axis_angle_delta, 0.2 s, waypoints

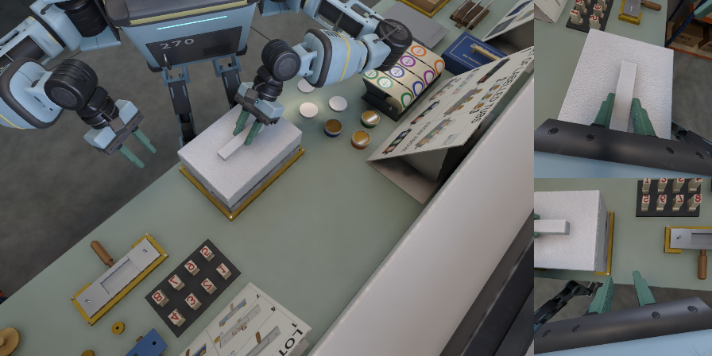R 444 -183 168, 29 30 -91, 71 -70 0, 34. L 428 56 131, 29 -53 -80, -87 -50 1, 29. Base. Camera 878 -17 818, -42 13 -90, 27 96 1

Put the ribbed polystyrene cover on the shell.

left position: 0.0 0.0 -0.6; gripper: 2.7
base: 0.0 0.0 0.0
